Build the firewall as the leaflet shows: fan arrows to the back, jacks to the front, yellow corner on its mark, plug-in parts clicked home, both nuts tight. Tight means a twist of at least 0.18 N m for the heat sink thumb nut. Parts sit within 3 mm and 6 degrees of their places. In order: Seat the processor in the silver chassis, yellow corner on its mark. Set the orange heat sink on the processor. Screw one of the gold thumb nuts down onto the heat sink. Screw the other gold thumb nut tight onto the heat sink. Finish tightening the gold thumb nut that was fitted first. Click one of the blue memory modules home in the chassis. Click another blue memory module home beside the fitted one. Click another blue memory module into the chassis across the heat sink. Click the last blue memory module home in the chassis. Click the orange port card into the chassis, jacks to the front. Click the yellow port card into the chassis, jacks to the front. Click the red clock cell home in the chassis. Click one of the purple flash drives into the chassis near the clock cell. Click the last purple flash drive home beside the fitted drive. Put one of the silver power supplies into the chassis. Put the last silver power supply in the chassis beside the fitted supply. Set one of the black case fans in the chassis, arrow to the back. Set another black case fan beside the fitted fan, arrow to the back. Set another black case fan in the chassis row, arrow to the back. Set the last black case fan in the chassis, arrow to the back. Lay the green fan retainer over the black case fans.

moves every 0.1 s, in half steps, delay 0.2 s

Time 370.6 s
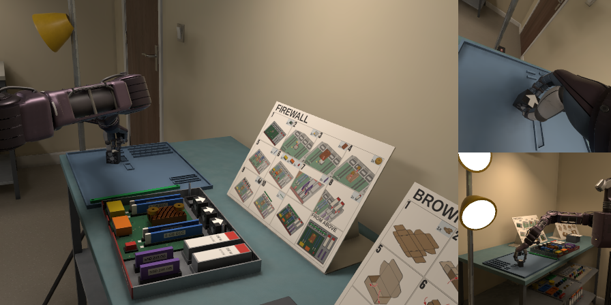C520 R412628590500600500513500599031t513517605i520560606m505561606r492534555l482532550e443562512

Rt500503499i499497499m500498499
Rt501510497i499496498m500496497r500500499l501501499
Rt501517495i499494497m500494496r500500497l501500498
Rt501518495i499492498m500493497
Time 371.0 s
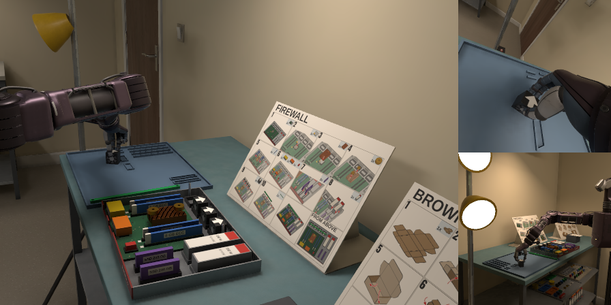C520 R412628590500600500513500599025t513518605i520556606m505556606r492534555l482532550e443562512

Rl501500498
Rr500500498l501500498
Rt502516496r500500498
Rr500500498l500500498
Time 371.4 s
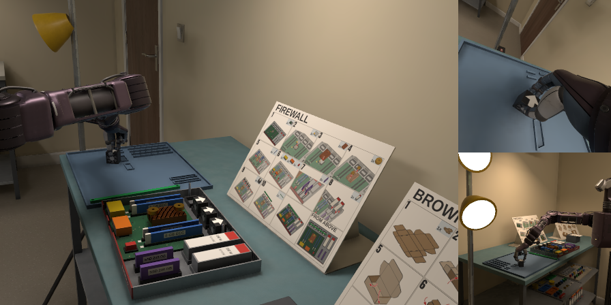C520 R412628590500600500513500599023t513520604i520556605m506557605r492534553l483532548e443562512

hold
R498494499r500500498l500500498
R499472498500504500500
R503448495500510500500e501464498
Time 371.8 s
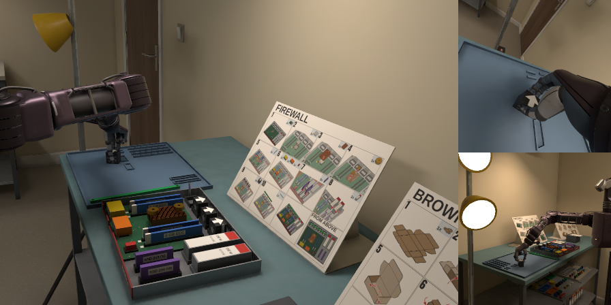C520 R412628590500600500513500599023t513521604i520556606m506557605r492534551l483533546e443562512

R516432483500516500500r499501498l500501499
R532430467499522498500
R553442446499528498500
R569458431500530500500
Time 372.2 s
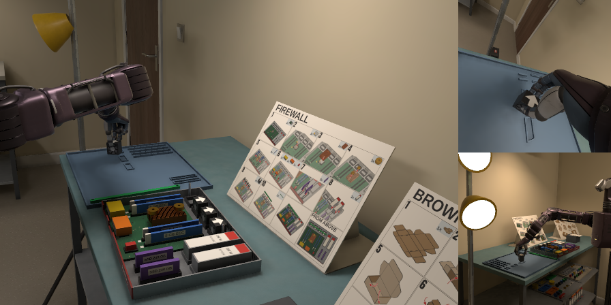C520 R414618588500600500521500598023t513521604i520556606m506557605r492534549l482533544e445556511

R577476422500532500500e555474433
R582488419500532500500r500501499l500501499
R582496419500532500500
R582500419498534501500
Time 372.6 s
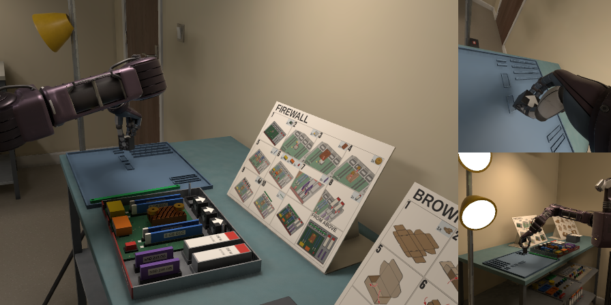C520 R428610574500600500541500591023t513521604i520556606m506557605r491535548l482534544e454550499

R582498419498534499500
R580498419498532499500e535500422
R580500419499532498500e532502419
R580500419500532500500e528504414
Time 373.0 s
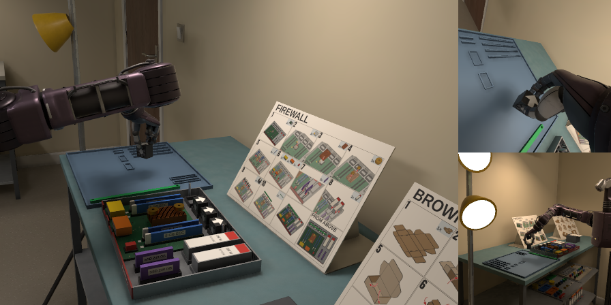C520 R445610557500600500561500579023t513521604i520556606m506557605r491535547l482535543e464550483

R580500419500532500500
R580498421498532499500
R580500421498532499500
R579504422500530500500
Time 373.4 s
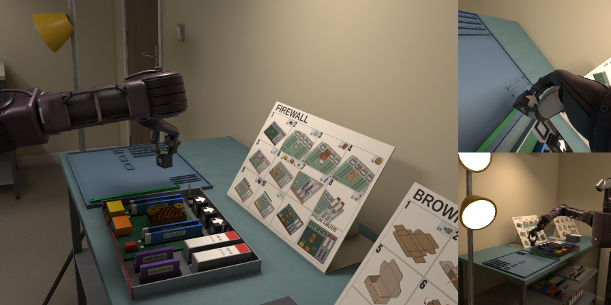C520 R462610540500600501578500563023t513521604i520556606m506557605r491535547l482535543e470551466

R572510428500528500500
R563516439499526498500
R540526461499518498500
R519538480499512498500e500506487
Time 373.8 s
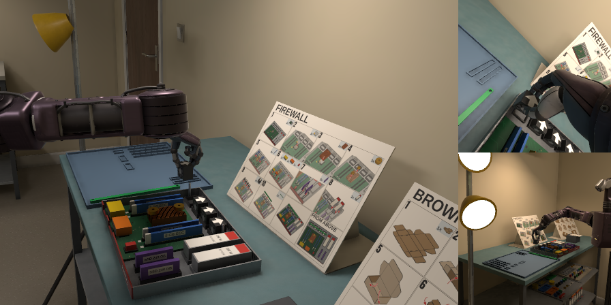C520 R478612525500600500589500546023t513521604i520556606m506557605r491535547l482535543e472556449

R505546494
R500546500
R498534501
R498516501
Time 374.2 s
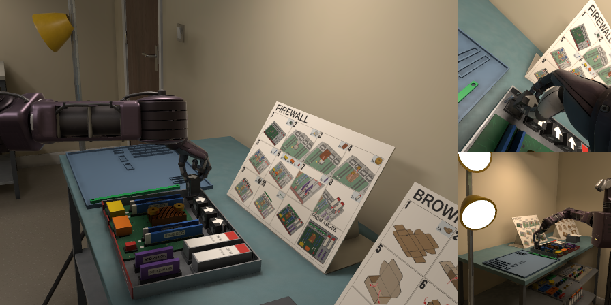C520 R482620521501600500592499539023t513521604i520556606m506557605r491535547l482535543e472558446

hold
hold
hold
hold
hold
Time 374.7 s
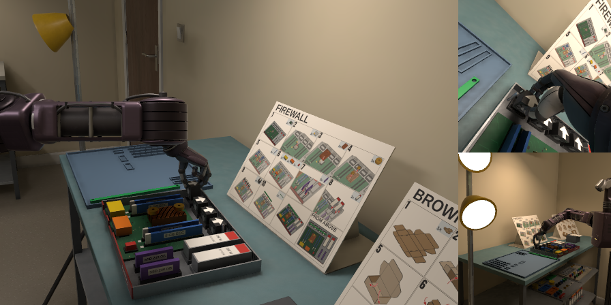C520 R482623521501600500592499539023t513521604i520556606m506557605r491535547l482535543e472559447

hold
R498502499501500502500
R498506499
R498510499
R496510501502500499500
R496510501
R498510499
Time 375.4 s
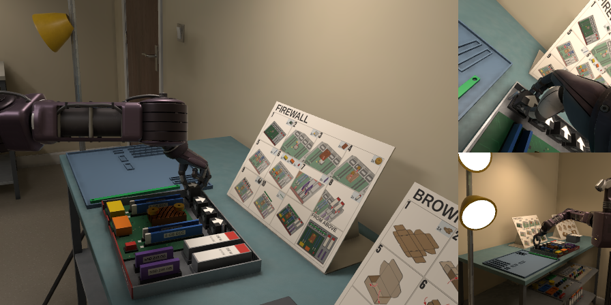C520 R482625521500600500592500539023t513521604i520556606m506557605r491535547l482535543e472560447

R498512499
R498498501
hold
hold
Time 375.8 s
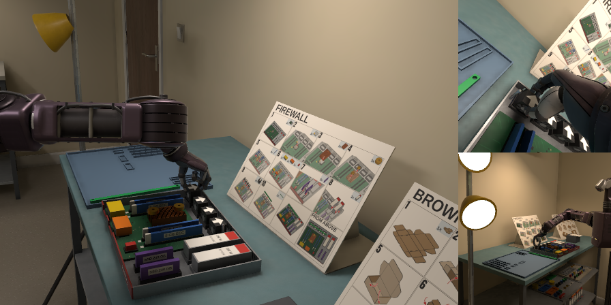C520 R482627520500600501592499539023t512521604i520556606m505557605r491535547l482535543e472560447

hold
hold
hold
hold
R498502499
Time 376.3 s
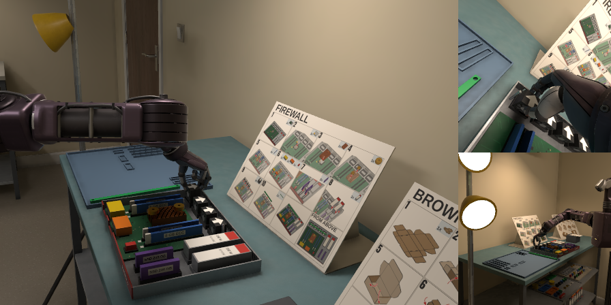C520 R482626521500600501592500539023t513521604i520556606m506557605r491535547l482535543e472560447

R498508499i499491497m499493498r500501500
R498512499
R498512501
R496508501
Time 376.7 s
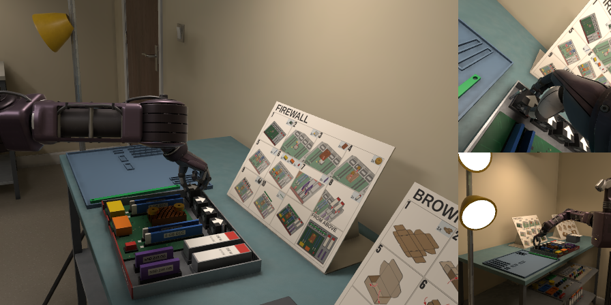C520 R482627521500600501592500539023t513521604i520556606m505557605r492536547l482535543e472561447

hold
hold
hold
Rt501508498i499495499m500497499
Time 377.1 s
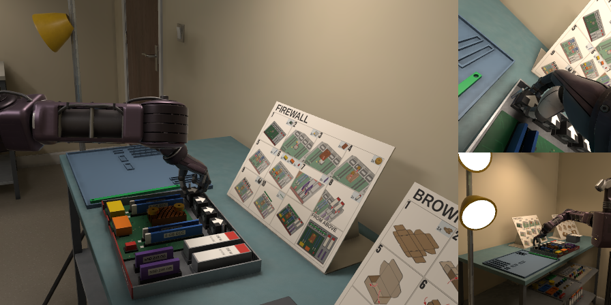C520 R482629521500600501592500539023t513521604i520556605m505557605r492536547l482535543e472561448

R498498501t500499500i500499500m500499500
Rt500498500i500502500m500502500
R498492501t500496500i500504500m500504500
R498474499t500493500i500509500m500508500r500500501l500500501
R496454499500498500500t500504500i500498500m500498500r500498508l500498507
R488456502500486500500t500508499i499494499m500495499
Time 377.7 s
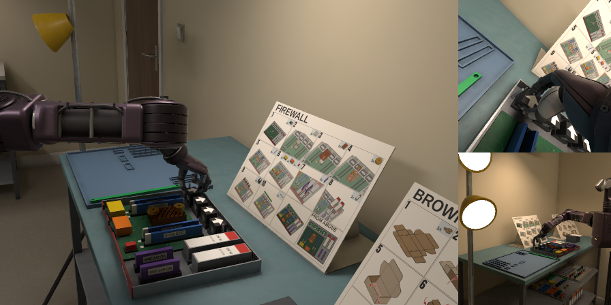C520 R482628521500600501592500539028t513518604i520559606m505559605r492536547l482535543e472561448

R480466504500472500500t500505500i500494500m500495500
R471480507500464500500i500498500m500499500
R462486507500460500500t500506499i500497499m500497499r500500499l501500500
R457490509500458500500t500501501i500499500m500498500r500500501l501500500
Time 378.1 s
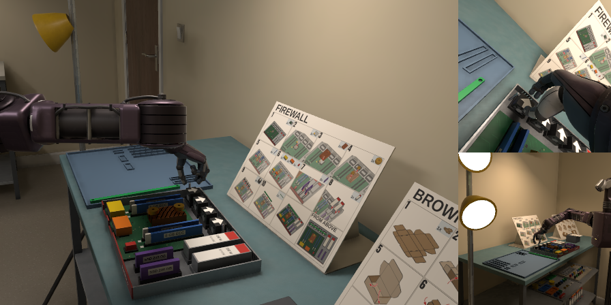C520 R480620521500600501588500548022t513522604i520557605m505557605r492534555l482533549e472560444

R459492508500460500500t500504499i500497499m500497499r500499500
R457494509500460500500t500497501i500501501m500501501r500500501
R457496509500458500500t500499500i500501500
R457498509500458500500
